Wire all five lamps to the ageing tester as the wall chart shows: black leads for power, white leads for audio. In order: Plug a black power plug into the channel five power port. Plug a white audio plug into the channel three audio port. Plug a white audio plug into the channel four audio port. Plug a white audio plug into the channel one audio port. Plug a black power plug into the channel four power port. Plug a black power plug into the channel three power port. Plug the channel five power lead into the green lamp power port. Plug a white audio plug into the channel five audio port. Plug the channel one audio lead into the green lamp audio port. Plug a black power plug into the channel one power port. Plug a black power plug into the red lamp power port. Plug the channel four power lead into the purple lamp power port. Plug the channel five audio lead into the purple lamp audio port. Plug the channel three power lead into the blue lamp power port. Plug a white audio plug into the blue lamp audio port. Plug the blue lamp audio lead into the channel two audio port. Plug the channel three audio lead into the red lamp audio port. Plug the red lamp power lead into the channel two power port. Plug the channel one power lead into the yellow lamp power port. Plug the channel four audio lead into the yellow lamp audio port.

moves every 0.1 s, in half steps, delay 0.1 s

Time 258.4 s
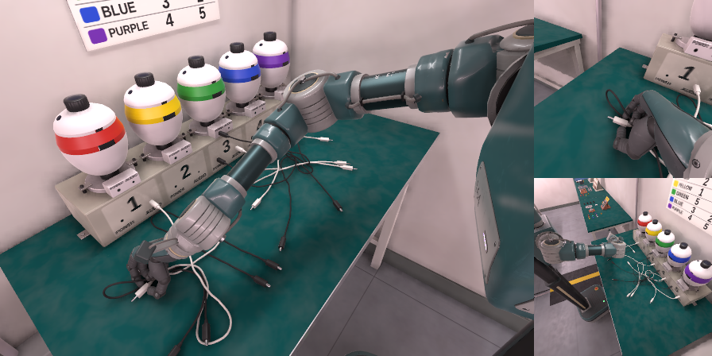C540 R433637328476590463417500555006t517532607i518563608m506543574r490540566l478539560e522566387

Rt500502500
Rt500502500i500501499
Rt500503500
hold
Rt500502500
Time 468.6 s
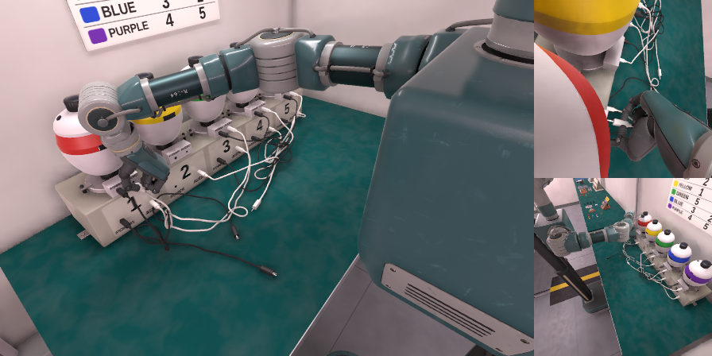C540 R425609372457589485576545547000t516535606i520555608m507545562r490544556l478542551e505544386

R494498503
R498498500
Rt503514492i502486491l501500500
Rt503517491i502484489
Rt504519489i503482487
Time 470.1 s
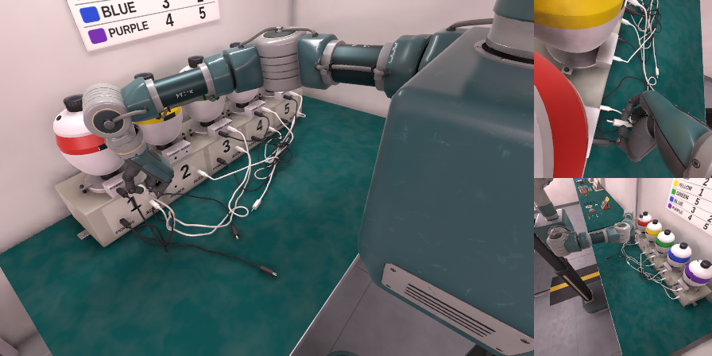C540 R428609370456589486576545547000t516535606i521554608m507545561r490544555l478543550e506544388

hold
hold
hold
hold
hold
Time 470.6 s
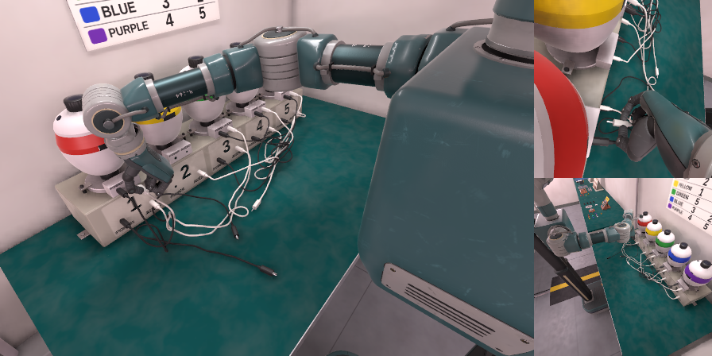C540 R428609369456589486576545547000t516535606i521554608m507546562r490544555l477542551e506544388

hold
hold
hold
hold
hold
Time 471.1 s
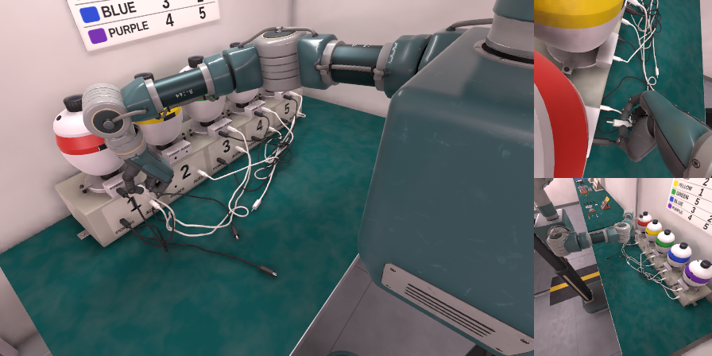C540 R428609369456589486576545547000t515535606i521554608m507546562r490544555l477542551e506544388

hold
R520494480
R543492462500498498500t504509496i500491495r500500501l501500500
R563504442500494498500i499492495
R570524431500486498500i499491495
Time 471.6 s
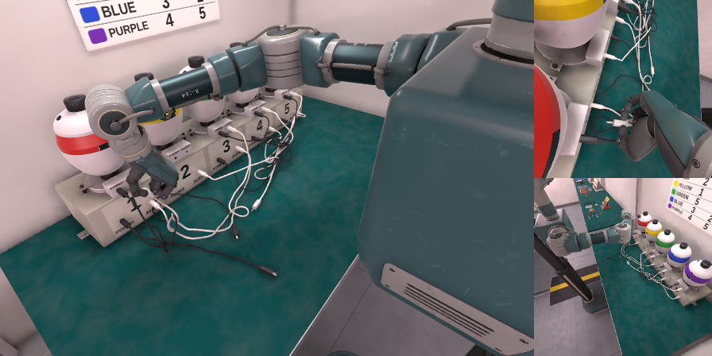C540 R433608365457589485576545548000t516535606i522554608m507546562r490543556l478542551e508544390

R568548427498470496500t503510495i500490494
R558564432495454494500t502511494i502489493
R547572441495448492500t502512494
R541572448497448492500t502513493i502488492
R530568459497458494500
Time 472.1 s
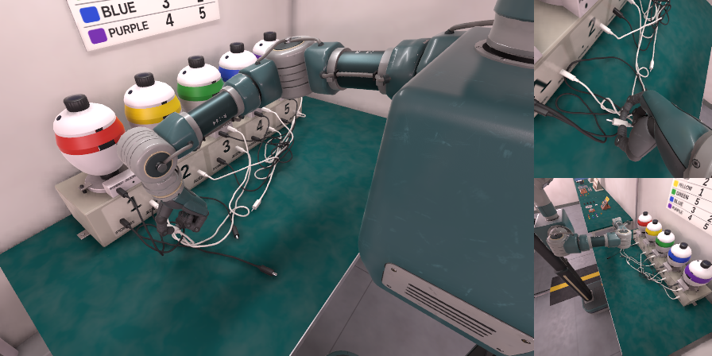C540 R448622349467590471559543568000t517535606i522554608m507546562r490543556l478542551e512550393

R521564470498468496500t502511494i500489493
R511552485500482498500t501507497i501493496r499500499
R503540494t501506498i501494497
R500522498500498500500
hold
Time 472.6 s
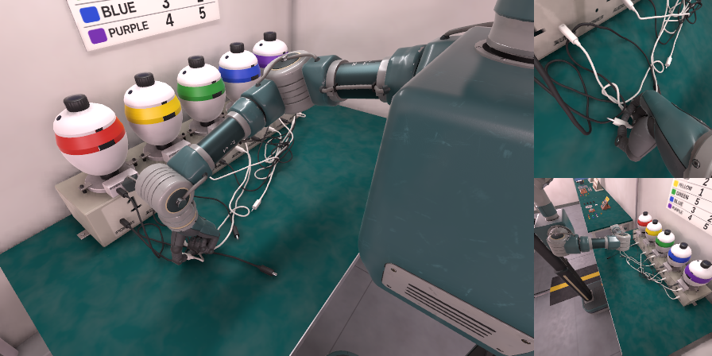C540 R452635344475590465545543578001t517534606i519555608m507546562r489543555l478542551e511557391

Rt501508496i501493496
Rt502509496i502492496
Rt502510495i502491495
Rt502512494i502490494
Ri502489493
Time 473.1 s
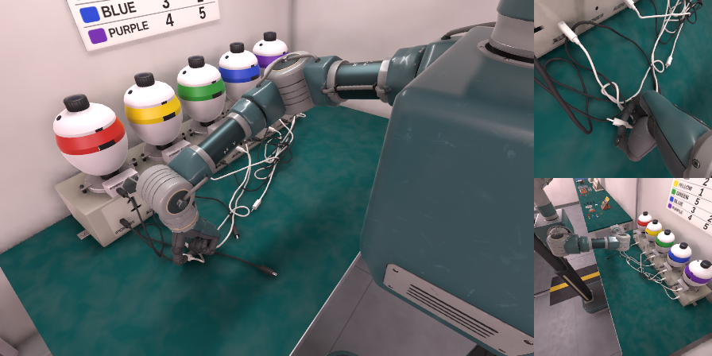C540 R452635344476590465545543579001t517534606i520554608m507546562r489543555l478542551e511557391

Rt502513494
R502500498500500500500
hold
hold
R502502496
hold
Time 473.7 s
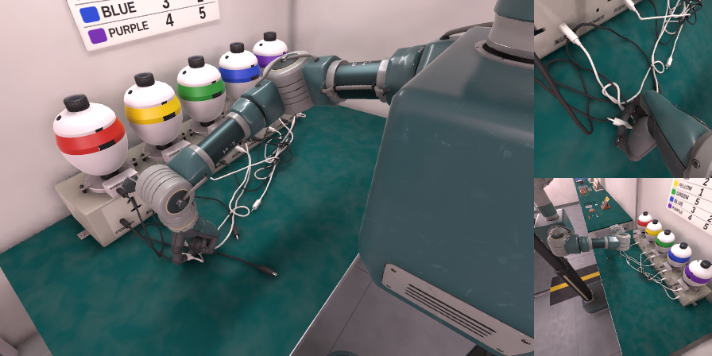C540 R452635344476591465545542579001t517534606i519554608m507546562r489543555l478542551e511557391

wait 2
R502500498m500499501
Rt501507496i501496496m500499503r500499502l500499501
Rt500495499i499509499m500498507r501498506l501498505
Rt500488501i498518500r500499506l501497506
Rt499486502i497519501r500498508l501499505
Rt499489502i498517501m499500506
R502502500t499496500i498513501l500500502
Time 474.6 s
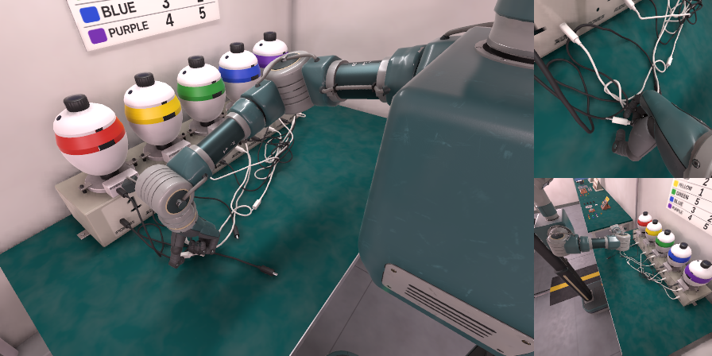C540 R452635343476590465545543579016t517524607i517567607m507543569r490541562l479539557e511557391

Rt500499499i499511501l500500502
R502500502t501504499i500502501
R504484504t501505499i500497501
R502470504
R502470502t500503500i500496501
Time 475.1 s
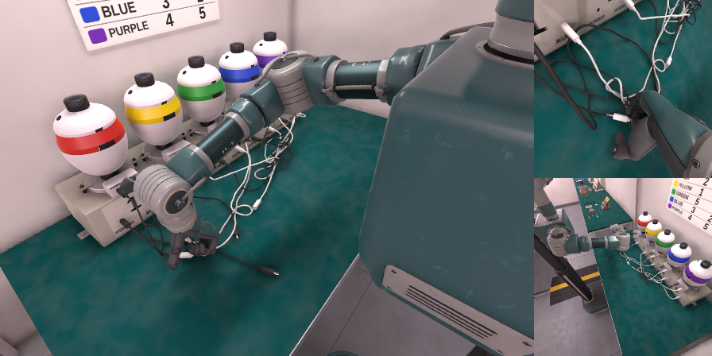C540 R452634343476591465545542579020t517523606i517573607m506543574r490540566l478539559e511556391

Ri501495500
R500496496t500502500
Rt500502500
Rt500501499i500497499
Rt500499500i499500500
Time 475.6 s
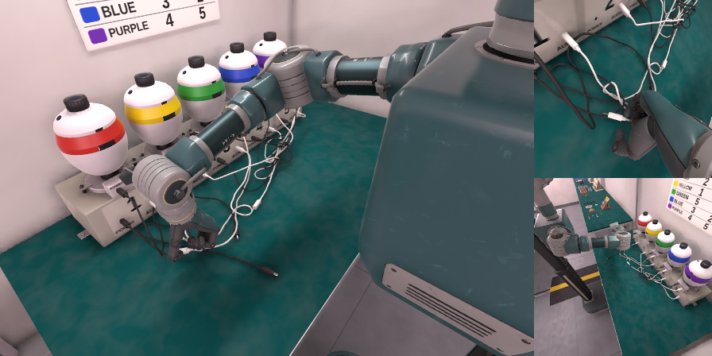C540 R452630344476590465545543579013t517527606i518567608m506543574r490540566l478539559e512554392

Rt500501499i500498499
Rt500500501i500501500
hold
hold
hold
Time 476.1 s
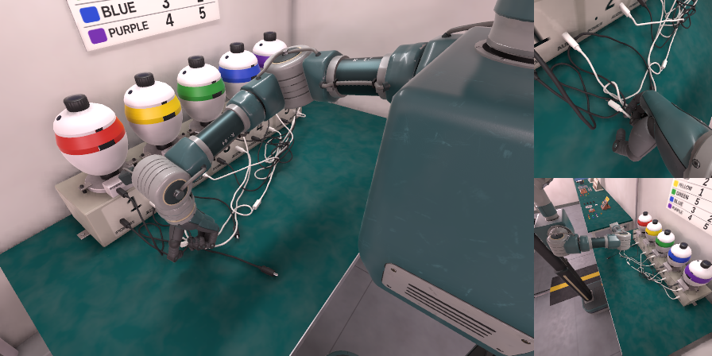C540 R452630344476590465545543579013t517527606i517567607m506543574r490540566l478539559e511554392

R509478493
R519458488
R536452477
R547464469
R547474469
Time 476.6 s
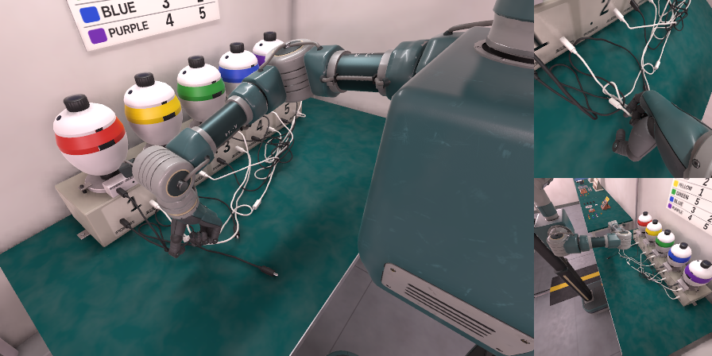C540 R455624342475590465545543579013t517527607i518567607m506543574r490540566l478539559e512551393

R536484477
R519492486i499499501
hold
hold
hold
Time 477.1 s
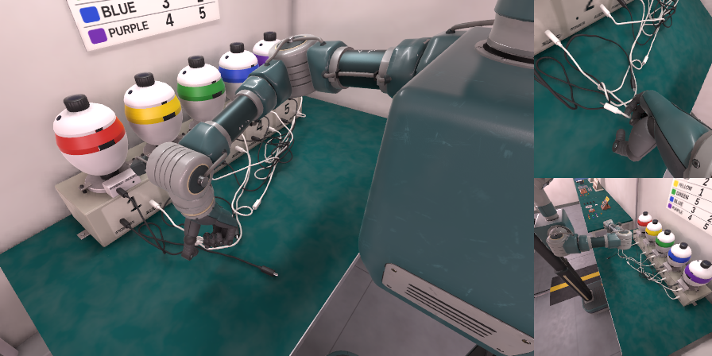C540 R463620337475590465545543579013t517527607i517567608m506543574r490540566l478539559e513550395

Ri500499499
hold
hold
hold
R497510506510502497500t500501500i500499500
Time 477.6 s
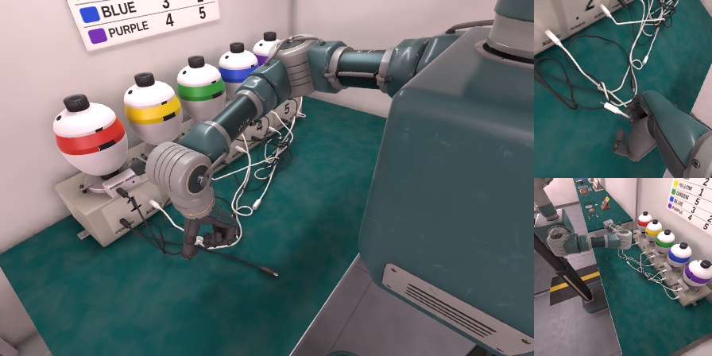C540 R462620337476590465545543579013t517527607i517566608m506543574r490540566l478539559e513550395

R490522517522502494500
R486532521537504490500i500498500
R484532522549504489500
R486532517551504489500i500499500e451526430
R487530513545504490500e468554437
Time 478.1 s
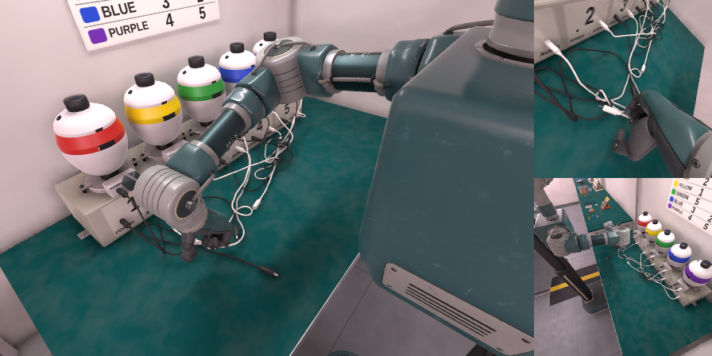C540 R460626342480597486549522585012t517528607i517565608m506543574r490540566l478539559e506550387

R493534511529502493500e490564461
R497532506e502552480
R500520504504500500500e507534493
R502508502e504514498
Rm501501501
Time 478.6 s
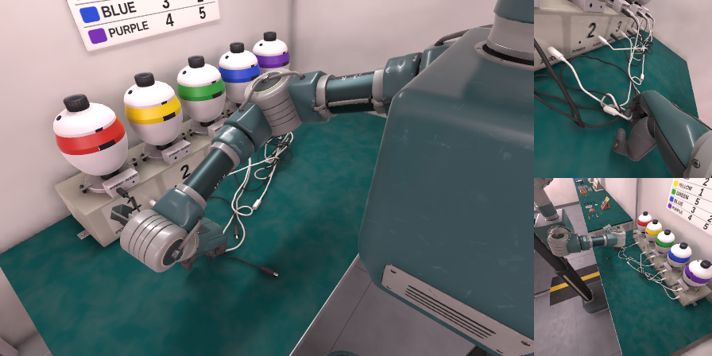C540 R459633346486599508551500586011t517528607i517565608m506543574r490540566l478539559e503562378

hold
hold
hold
hold
hold
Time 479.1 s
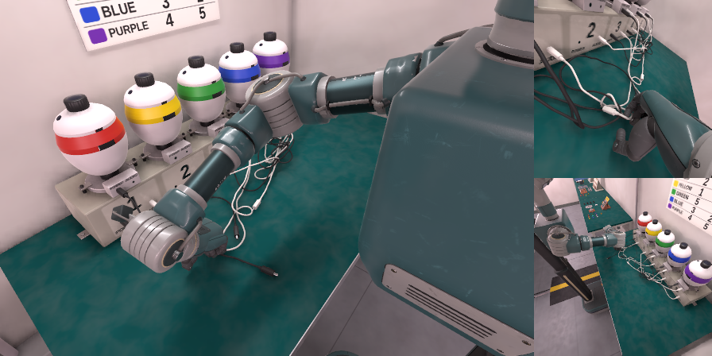C540 R459633346486599508551500586012t517528607i517565608m507544575r490540566l478539559e503562378

Rm499500500
R506488495
R513468491m499499500e505500508
R527454483
R544458474i500501500e501486510
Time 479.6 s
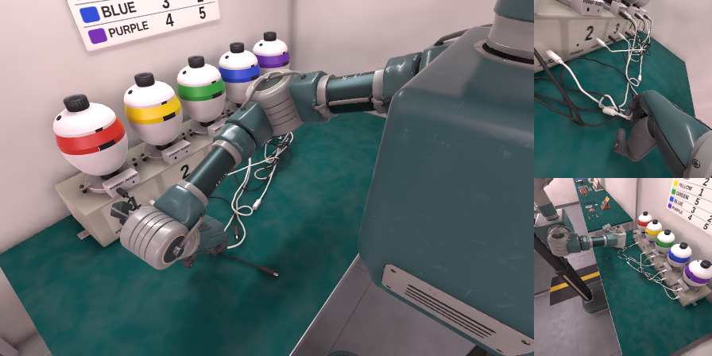C540 R460629345486599508551500586011t517528607i517565608m506543575r490540566l478539559e503561379

R549470469e497474508
R544480474i500501499m501500500e494476503
R529488483e496484500
R513494491
hold
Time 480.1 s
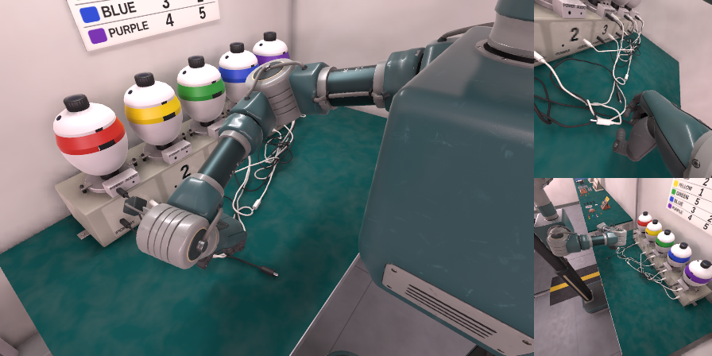C540 R469623340485599508550501586012t517528607i518566607m507543575r490540566l478539559e503557380

hold
hold
hold
hold
R492488501502500502500
R484480501502496504500
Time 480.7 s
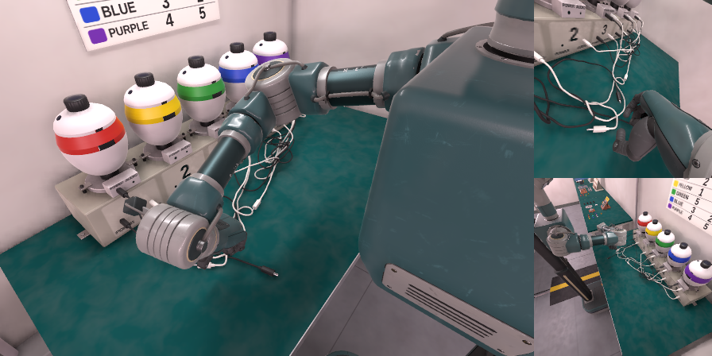C540 R469623340486599508551500586012t517528607i518566607m507543575r490540566l478539559e503557380

R478494502507480513500e500498502
R478518502510462523500e513524509
R484534503513452529500e513514515
R490534505511450531500e510490517
R496532502507456529500
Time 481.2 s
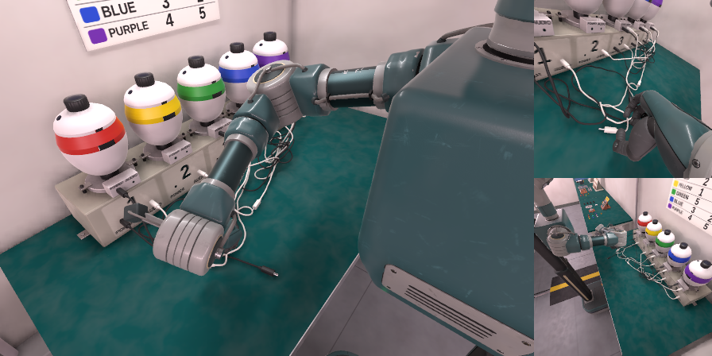C540 R464624341471595509532500595012t517528607i518566607m507543575r490540566l478539559e504558381

R500532500504464524500
R502532500501478514500
R502528500501488506500
R502518498
R502508498
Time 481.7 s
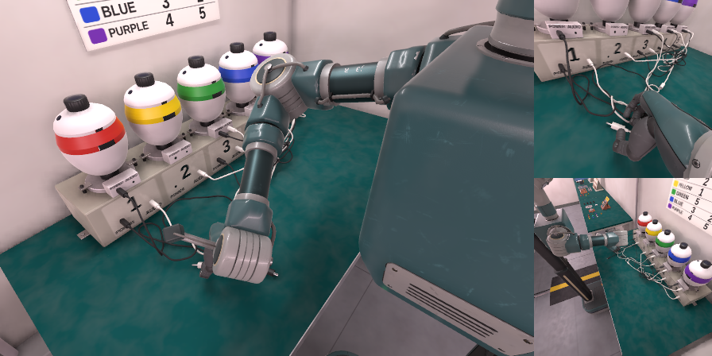C540 R463632341453588503505500600012t517528607i518566607m507543575r490540566l478539559e506557384

hold
hold
R500500498
R496502496500502500500
R496506496
R498510496
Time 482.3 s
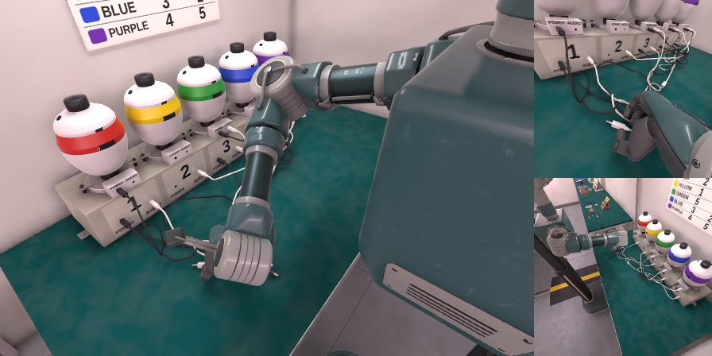C540 R462634341453588503506500600012t517528607i518566607m507543575r490540566l478539559e506558383

R500512500
R502512500
R502510500
R502512498
R500512498
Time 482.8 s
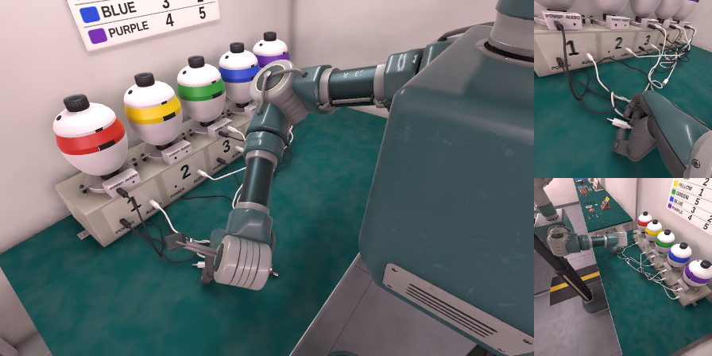C540 R462636341453588503506500600012t517528607i518566607m507543575r490540566l478539559e506559383

R500514498i500499501
R502498498
hold
hold
hold
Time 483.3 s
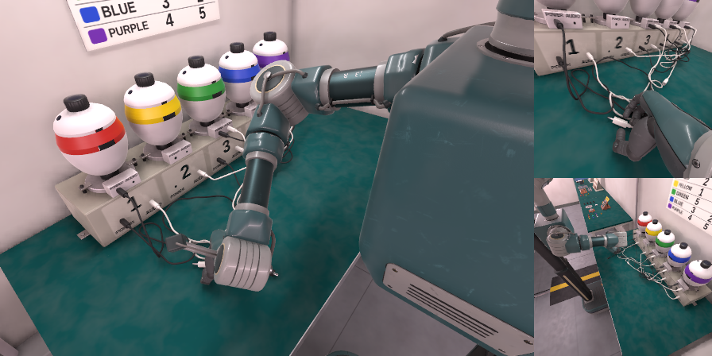C540 R462637341454589503506500600011t517528607i518565608m507543575r490540566l478539559e505559382

Rr501501501
R500500498
Rt500504500i500496500
Rt500505500i500495500
Ri501495500r499500500
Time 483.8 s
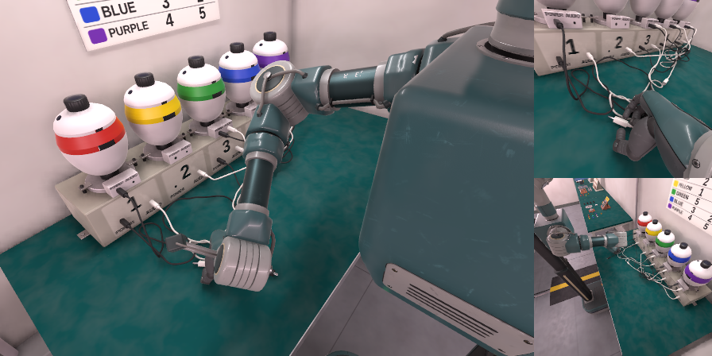C540 R462637341454589503506500600008t517530607i518563608m507543575r491541566l478539559e505559382

Rt501503500i501495500
Ri501495500
Rt500502500i500495500
Rt500503500i501495500
Rt500499499i500498499
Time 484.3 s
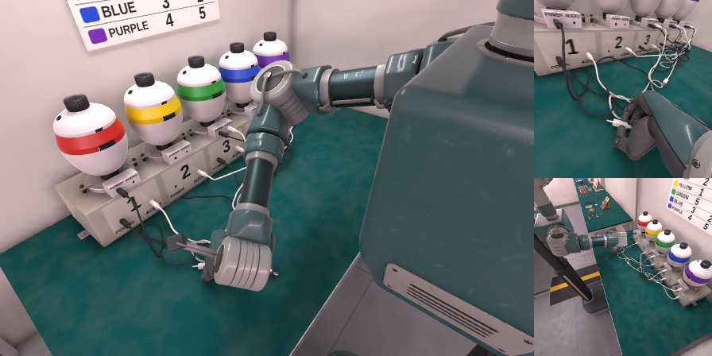C540 R462637341453588503506500600001t518534607i519557609m507543575r490540566l478539559e506559383

Rt500505496i501494496m500500498r500500498l501500499
Rt501510494i502490494m500500497r500500497l501500497
R500496498t501513493i502488493m500500497
R500484496t501512494i501490494m500500497r500500497l501500497
R500466496t501510495i499492496m500500497r500500497
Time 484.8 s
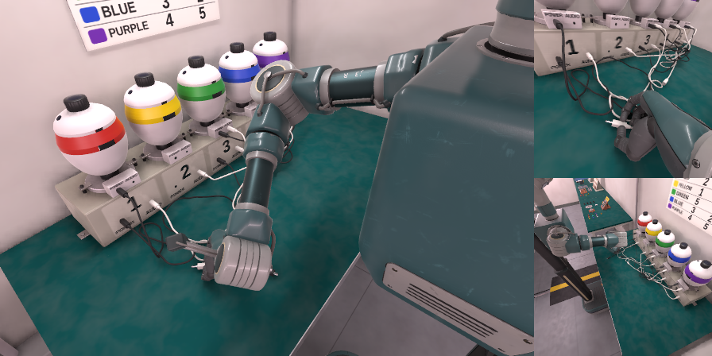C540 R462636341453588503506500600000t518533607i521554608m507543571r490540564l479539557e506559383

R502444498t501507497i499494498m500500497r500500497l500500498
R502438500i501494497m500500497r500500497l500500498
R500458498m500500497l500501498
Rt501507496m500500497r500501497l500501498
R500498498m500500497l500501498
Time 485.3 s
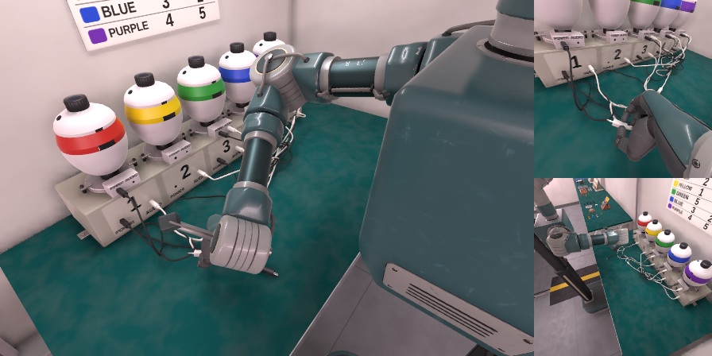C540 R462625341453588503506500600001t517533607i519555609m507543567r490540559l479540553e505553385

Rr500501498
Rm500501498r500501498l500501499
hold
R495494486500504500500
R485488473500508500500m500501499r500502499e490518481
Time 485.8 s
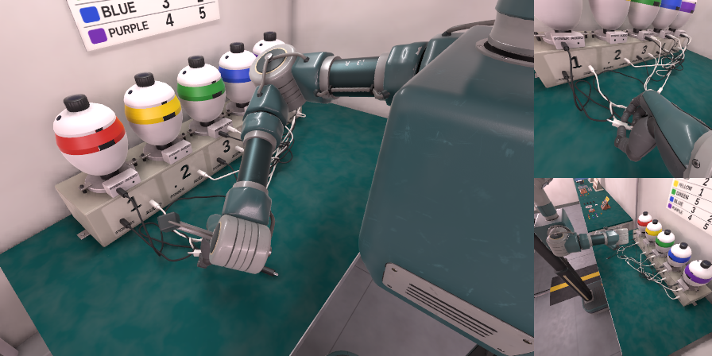C540 R462625341453588503506500600001t517533607i519555609m507544563r490542556l478541551e505553385

R472492456500520498500e486552457
R465504447500538496500e480572432
R464516441499550494500e463550409
R467522443499554494500e457518402
R474528456500548496500e466510415
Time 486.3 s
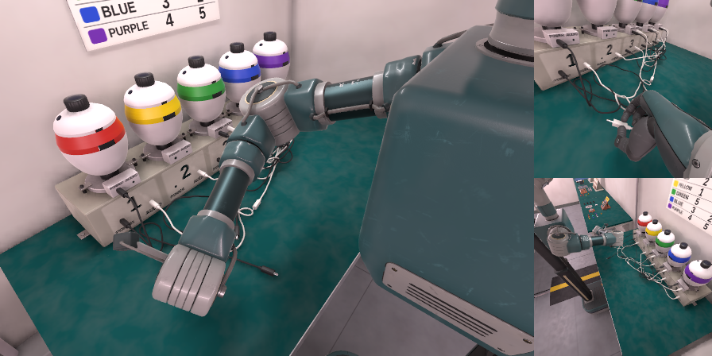C540 R454627329460590516537500593001t517534607i519555609m507545562r490543556l478541551e498563367

R483536471498538498500e484522435
R493538487498524498500i501493496e498530462
R497534494498512500500e506532479
R502524498e507526491
hold
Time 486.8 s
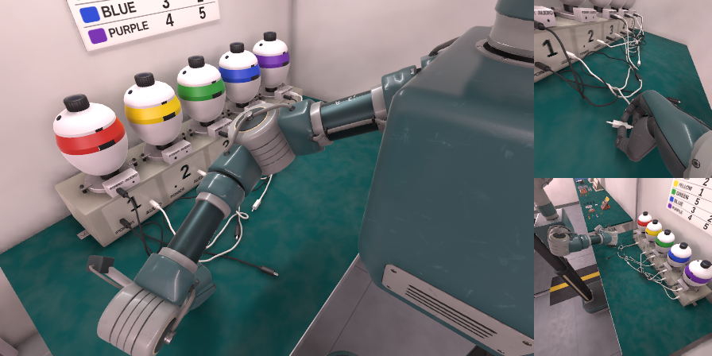C540 R452635326466591523555500583001t517534607i518555609m507545562r490543556l478541551e496569357

hold
hold
R500500498
R502504498
R502510498
R504512500e506514497
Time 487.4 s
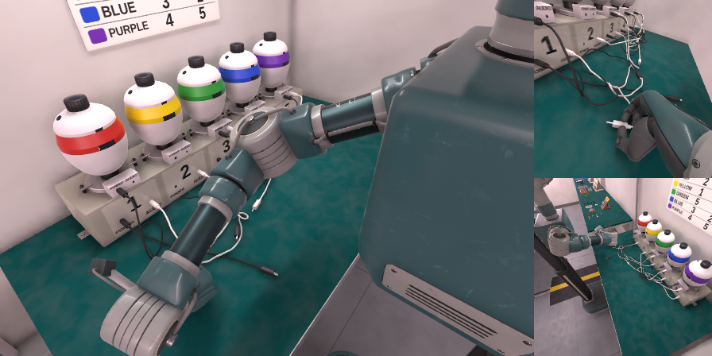C540 R452636326465591522555500584001t517534607i518555609m507545562r490543556l478541551e497570357

R502512500500500498500e506516495
R502498500500500500500i502492495e498496500
Rt501507497
hold
hold
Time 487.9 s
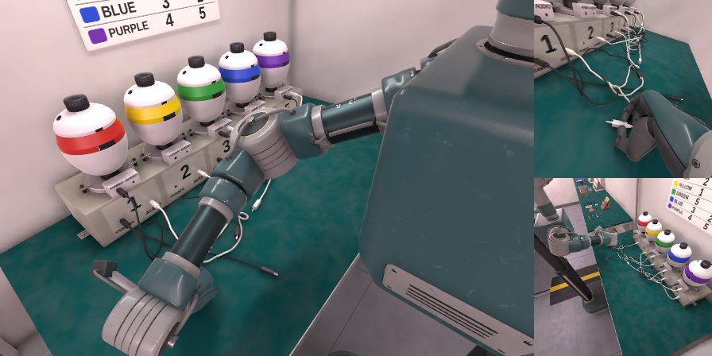C540 R452637326465591522555500584001t518534607i519555609m507545562r490543556l478541551e497571357

hold
hold
R502500498500500498500t500505498i500495497
Rt500501499i500499499
Rt500499500i500501500
R502498500t500498500i500501500
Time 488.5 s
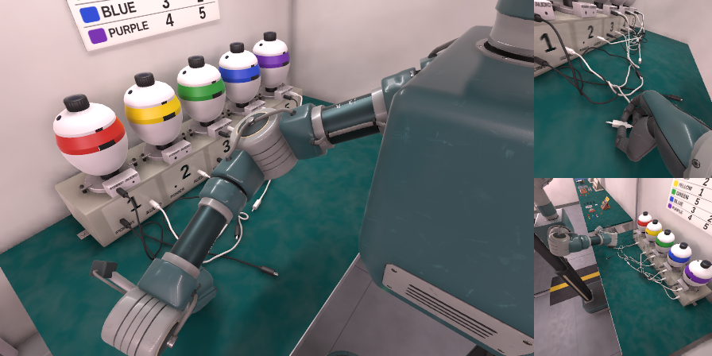C540 R452637326466591522555500584001t517534607i519556609m507545562r490543556l478541551e497571357

Rt500497500i500502499
Rt500497500i500502499
Rt500493500i499509499m500499503r500499502l500499501
Rt500488501i498515499m500499506r500496504l500499504
Rt499489501i498517499r500499505l500499503
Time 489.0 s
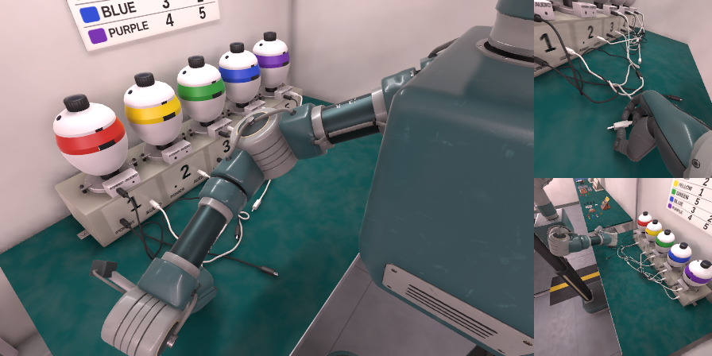C540 R452637326466591522555500584012t517527607i519563608m507544564r490543557l478541552e497571357

Rt499494500i498509500m499500506r500499503l501499505
Rt500499499i499502500m499500506r500501504l501499504
Rt500501499l501499504
R502494500t500505499i500496500m500500503r500499505
R502478500t500505500i500499500e492482505
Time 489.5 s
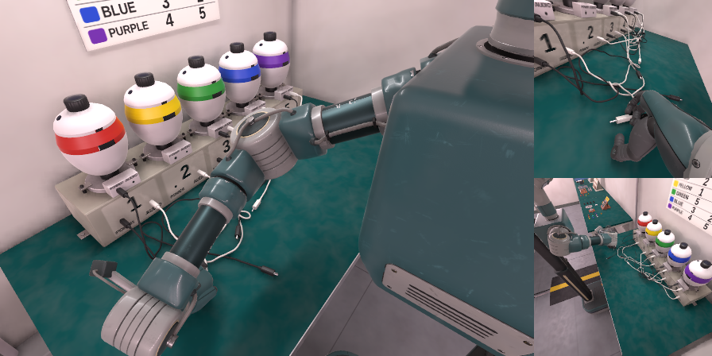C540 R452637326466591522555500584025t516519607i516575608m506544573r490541563l479539558e497571357

R502466500i500501500l500500501e489470507
R500472498e490474503
hold
Rt501502500
hold
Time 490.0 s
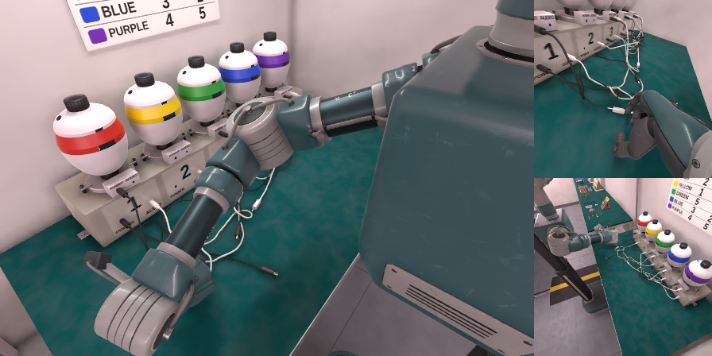C540 R452632325466591522555500584020t516524607i516575608m506544574r490540566l479539560e496566358

R502500500
Rt500501500
Rt500501500
Rt500498500i500499500
Rt500501499i501495499m500500499r500500499l500500499
Rt500501500i500496500m500499500l501500500
Rt500502500i500495500
Ri500496500m500500501
